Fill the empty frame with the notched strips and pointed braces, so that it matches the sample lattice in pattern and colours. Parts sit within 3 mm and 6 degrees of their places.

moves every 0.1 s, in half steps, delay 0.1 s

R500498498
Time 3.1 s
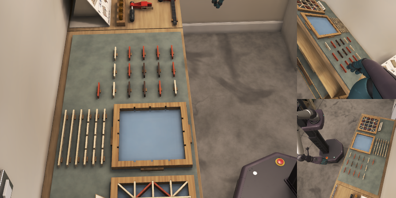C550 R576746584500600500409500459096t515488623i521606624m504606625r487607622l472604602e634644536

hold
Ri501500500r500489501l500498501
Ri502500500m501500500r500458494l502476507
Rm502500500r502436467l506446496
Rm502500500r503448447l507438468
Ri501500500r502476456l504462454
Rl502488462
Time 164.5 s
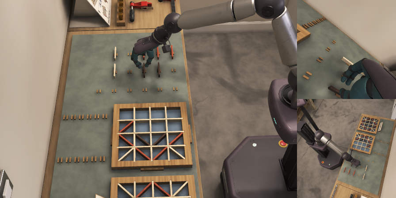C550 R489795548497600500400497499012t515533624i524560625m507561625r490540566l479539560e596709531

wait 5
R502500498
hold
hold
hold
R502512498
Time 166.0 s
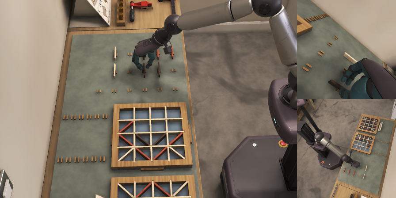C550 R490802549497600500400497497012t515533624i524560625m507561625r490540566l479539560e595711534

R500512500500500500500
R502508500t500505500i500495500m500495500
Rt500505500i500495500m500495500
Rt500499500i500495500m500495500
Rt500504498i499498499m500499499
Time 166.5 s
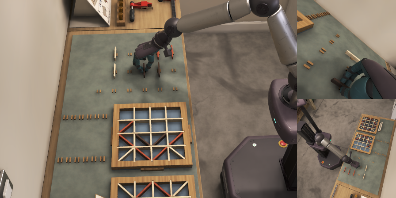C550 R489805549496600499400496497003t515537625i524556626m507556626r490540566l479539560e594711534

Rt501511496i499496498m499497498r500500498l500500498
R502494500t502519493i498495497m499495497r500500497l501500497
R502484500i498493497m499493497
R502470500i498492497m499492496r500500497l501501497
R501462496r500500497
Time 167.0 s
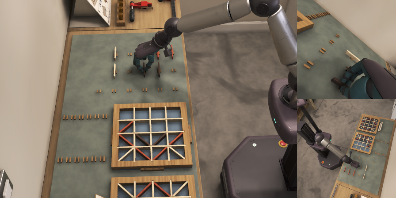C550 R490803549497600499400497497001t515539624i523556625m506556625r490540563l479539557e595711534

R501456482502506500500l500500498
R502458460502512500500r500500497l500500498
R502466429504522499500
R500478406504528499500r500501497l500501498
R500490386504534499500
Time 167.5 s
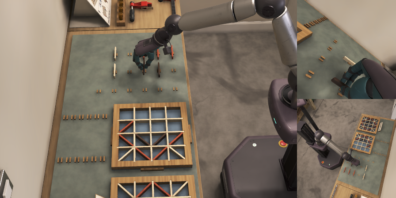C550 R490796541497600501400497506001t515539624i523555625m505555625r490540559l479540554e597706521

R499496378504538499500
R501496372504540499500r499501499l500501498
R499496369506540499500
R499496369506538499500
R499496369506538499500r500501499
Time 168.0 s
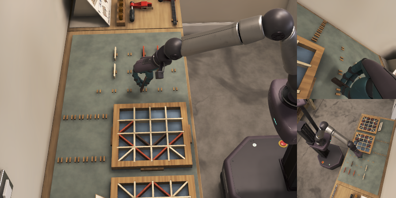C550 R489795514499600505406497534001t515539624i523555625m505555625r490541557l478541551e597708491

R501496370504540499500
R501498370504540499500
R499502378504538499500
R499506388504534499500e488564414
R501512411504528499500e487558432
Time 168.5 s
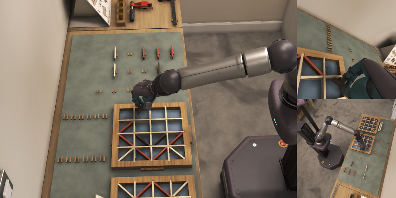C550 R489795486502600509420496560001t515539624i523555625m505555625r490542556l478541551e596719468

R503516431502522498500
R503512462
hold
hold
hold
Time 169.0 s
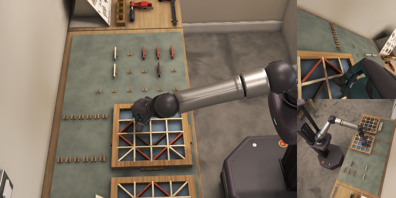C550 R489797474504599510428496569001t515539624i523555625m505555625r490542556l478541551e595725462

hold
Rt501515494i499491496r500501500l500501500
R499498504
R499496504
hold
hold
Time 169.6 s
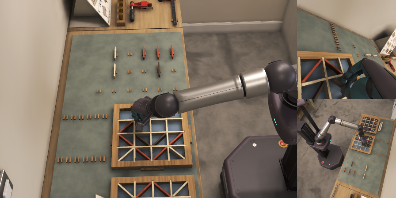C550 R488797475504599510428496569001t514539624i524554625m505555625r490543556l478542551e594725462

R504498503
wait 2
R502500502500502500500
R500506500
R500510500502504500500
R500512500
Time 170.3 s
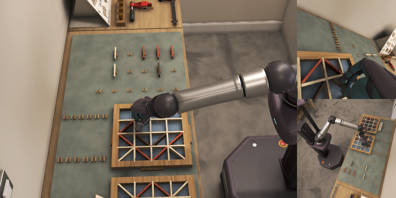C550 R488798474504599510428496570001t514539624i524554625m505555625r490543556l478542551e594726461

R500512500
R498508500495500503500
R498504498493500507500
R500500498490500510500
R504500499490500510500
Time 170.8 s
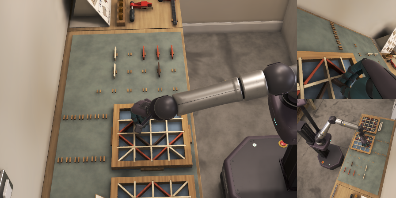C550 R488800474501600508429496570001t514539624i524554625m505555625r490543556l478542551e594726461

R504500501490500508500
R504500501
R504504503
R503508505
R503510505500500502500
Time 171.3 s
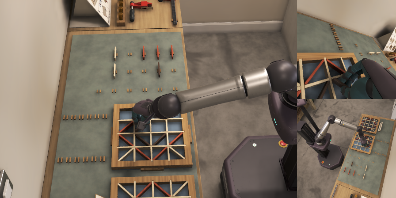C550 R488801474498600503429496571001t514539624i524555625m505555625r490543556l478542551e596725461

R503512505
R503512505
R504510503
R502506502
R502502502t503515495m500492496
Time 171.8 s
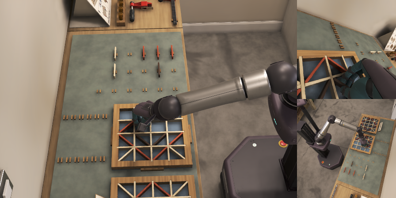C550 R488804474497600503429495571001t514539624i524554625m505555625r490543556l478542551e596725461

hold
hold
Rt501508498i499496499m500496498
R502496502t499500500i499500500m499500500
Rt500498500i500502500m500502500
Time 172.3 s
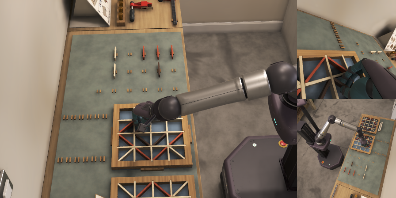C550 R488804474497600503429495571002t514538624i524555625m506555625r490543556l478542551e596725461

Rt500497500i500504500m500504500
R504492503t500498499
R504486503
R502474500
R501466504t500499500i500501500m500501500r500498503l501498503
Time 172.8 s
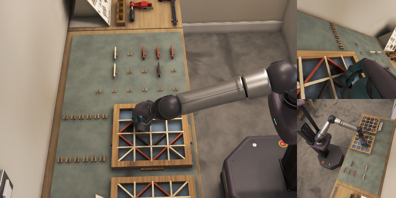C550 R488802474497600503429495571009t514535624i524559625m506559625r490543556l478542551e596725461

R504462519500494500500t501498500i500501500m500501500r500497504l501497504
R512464543500488500500t501498501r500498506l500499504
R518472573498478500500i500501500l500499502
R522480596498472500500l500500502
R526488615500466500500r500500502
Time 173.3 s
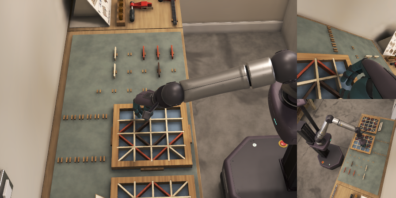C550 R491795485497600503422496562012t515533624i524560625m506560625r490540562l478540556e600716469

R528494626500462500500r500500502l500500502
R532496630500460500500r500500502
R531498632500460500500r500500502l500500502
R531498632500460500500r500500502
R531498632500460500500
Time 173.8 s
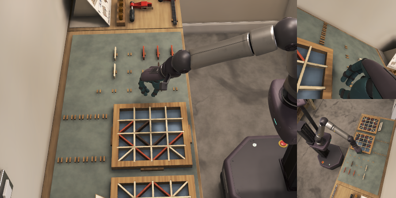C550 R497794512497600502407496536013t515533625i524560625m506560625r490540565l478540558e604704493

R529498632500460500500l501500501e512478618
R529496632500460500500e510488606
R528498626500462500500e507496599
R528500618500464500500e508502597
R522504596500470502500
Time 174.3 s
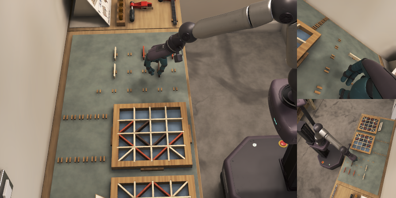C550 R503794540497600500400497508013t515533625i524560625m506560625r490540566l479540559e606701517

R518506575500478502500
R510506543500486500500
hold
hold
hold
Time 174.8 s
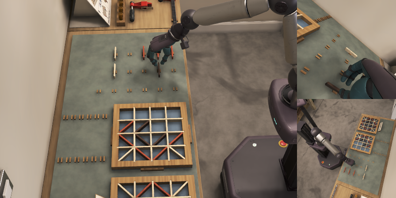C550 R505796550497600500400497497013t515533625i524560625m506560625r490540566l479540559e606702526

hold
hold
hold
R504500499
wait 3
R502512500
R500526500
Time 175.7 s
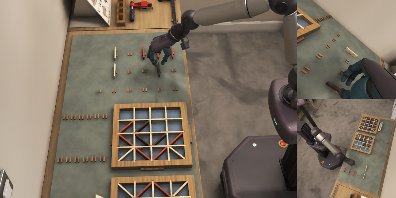C550 R505796549497600500400497497013t515533625i524560625m506560625r490540566l479540559e606702526

R500538500
R500538500
R502532500500500502500
R502522500t500506500i500496500m500496500
R504514501
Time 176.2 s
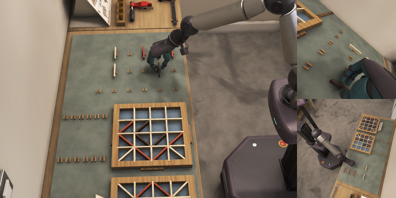C550 R505804550496600500400496497011t515534625i524560625m506560625r490540566l479540559e604704529

R502508498t500506500i500496500m500496500
Rt500505500i499495500m500496500
Rt500501499i499498500m501500500
Rt501507497i499498499m500498499r500500499
R502498500t501514494i499495497m500495497r500500497l500500498
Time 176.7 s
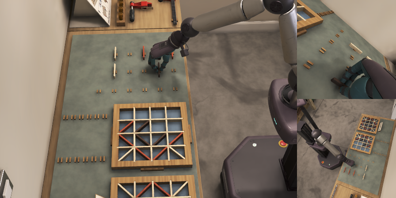C550 R505805549496600500400496497003t515538625i524556626m506556625r490540566l479540559e603704529

R502492500t502518493i499493497m499492496
R502484500r500500497l501500497
R502472500r500500497
R501464496500498500500t502515494r500500497l501501498
R501458482502494500500r500500497l500500498
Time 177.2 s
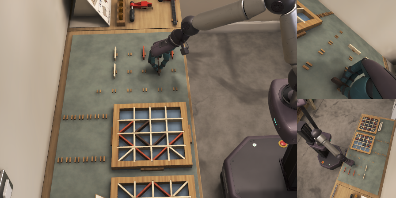C550 R505801549496600500400496497001t515540624i524556625m506556625r490540562l479540556e605703528

R502458460502488500500
R501466431502480500500i498492497r500500497l500500498
R500478406504472501500
R499490388504466503500
R499496378504464503500r500501498l500501498
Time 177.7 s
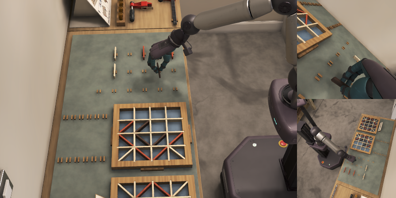C550 R505795534495600502402496481001t515540624i524556625m506556625r490540558l479540553e608701523

R498498373504464503500
R499498371504462503500
R499500369504462503500t501515495r499501499l500501499
R501500370504460503500
R501500372504462503500
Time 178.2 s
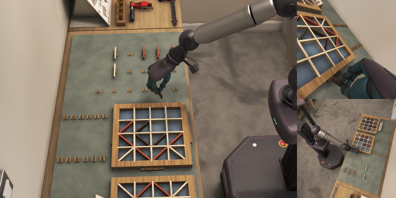C550 R504795505493600503412495454001t515540624i524556625m506556625r490541556l478542551e607701520

R500498374506462503500r500502500
R499502380504464503500
R499504388504466503500
R499512410502474502500
R501514431502480502500
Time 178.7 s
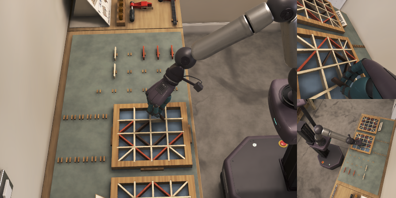C550 R503796479490599504427496432001t515540624i524556625m506556625r490543556l478542551e602703516

R501512462
R501504484500494500500
hold
hold
hold
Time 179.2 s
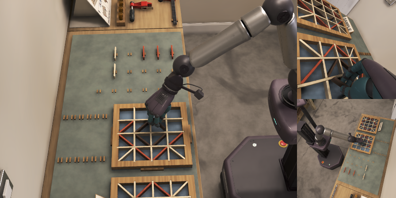C550 R503797474490599504431496428001t515540624i524556625m506556625r490543556l478542551e599704515

hold
hold
R502498502
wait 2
R502500502502500502500
R504504503501498504500e501498496
R506508503501496504500
R506512501501496504500
R504512501500498500500
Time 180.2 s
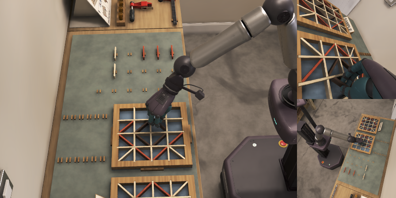C550 R503799475488599505432495427001t515540624i524556625m506556625r490543556l478542551e600704515

R505508497496500497500
R507502497493500493500
R506498501490500490500
R503498505490500490500
R503500505491500492500
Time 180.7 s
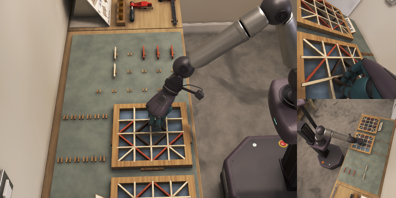C550 R504800474493600500432495427001t515540624i524556625m506556625r490543556l478542551e598705517

R501504504
R500506502
R500510502
R500510502
R499512504
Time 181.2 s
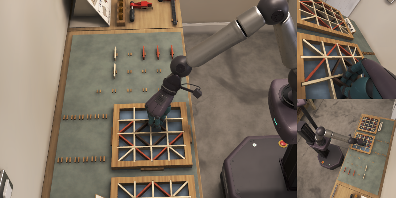C550 R504802475495600498432495427001t515540624i524556625m506556625r490543556l478542551e596706518

R500512502
R502510502
R502506502
hold
hold
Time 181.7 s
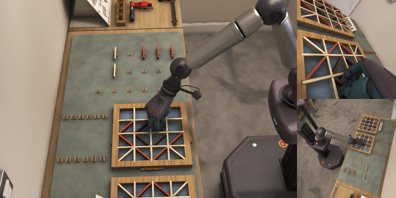C550 R504804475494600498432495427001t515540624i524556625m506556625r490543556l478542551e595707519

Rt502512495i499493497
R502498502t501505498i499497499m500497498
Rt500499500i500501500m500501500
R502496500t500498500i500503500m500503500
R502492500t500496500i500505500m500504500
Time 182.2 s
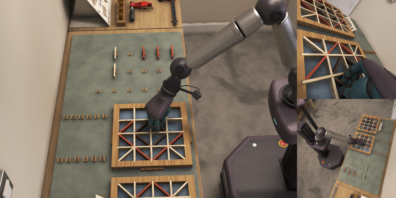C550 R504804475495600498432495427005t515538624i524557625m506557625r490543556l478542551e595707519

R502484500t500497500
R502474502t500497500i500501500r500499501l500499501
R501466504t500498500r500500503
R504464519500504500500t500498500i500500501r500499504l501498505
R508464540500510500500r500499503l501499503
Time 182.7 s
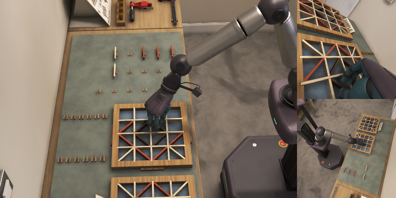C550 R504798476495600498432495427011t515534624i524560625m506560625r490543559l478541552e598705518

R514470574498516500500r500497504l501499506
R517478599498522500500r500498504l500499504
R519488620498526498500i500500499r500499505l500499504
R522494629500528498500r500500502l500500502
R523498633500530498500r500500502
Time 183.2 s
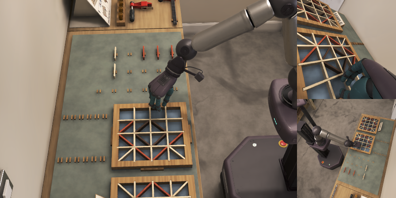C550 R507794497495600498421495440012t515533624i524560625m506560625r490540565l478539559e607701522

R523498635500530500500
R523498635500530500500
R523498635500530500500
R523500635500530498500
R523498633500530498500
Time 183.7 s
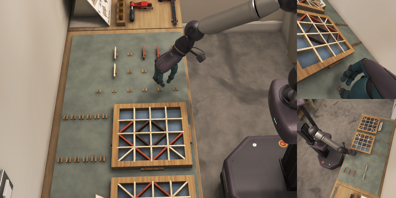C550 R512794526495600499409495459012t515533624i524561625m506560625r490540566l478539559e613700527

R523498635500530498500
R523498633500530500500
R523500635500530500500
R521500632500530500500
R520500626500528498500
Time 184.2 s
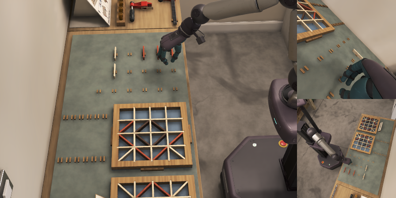C550 R517794556495600500402496482012t515533624i524561625m506560625r490540566l478539559e615700532

R520502616500526498500
R518506595500520500500
R514508572500516500500
R508506540
hold
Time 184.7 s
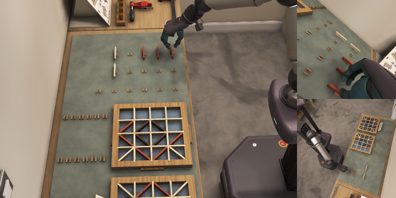C550 R520796576496600500400496497012t515533624i524561625m506560625r490540566l478539559e613702537

hold
R502498500
hold
R502500500
R502512498500502500500
R503526496
R501536496e487508506
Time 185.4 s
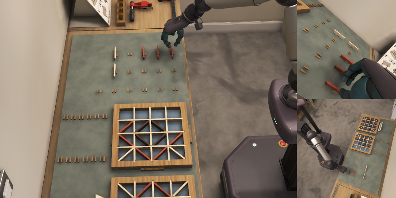C550 R520797577496600500400496497012t515533624i524561625m506560625r490540566l478539559e612703538

R502536498
R500530500
R502522500t500504500i500496500m500496500
R502514498
R502506498t500504500i500496500m500496500
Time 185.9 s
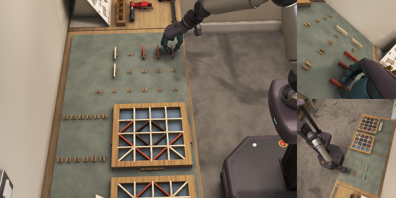C550 R520804576497600500400497498009t515535624i524559625m506559625r490540566l478539559e610705539

Rt500504500i500496500m500496500
R502500500t500504500i500496500m500496500
Rt500499500i500495500m500501500
Rt501506498i499498499m500498499
R502494498t502513495i498496498m500495497r500500497l501500498
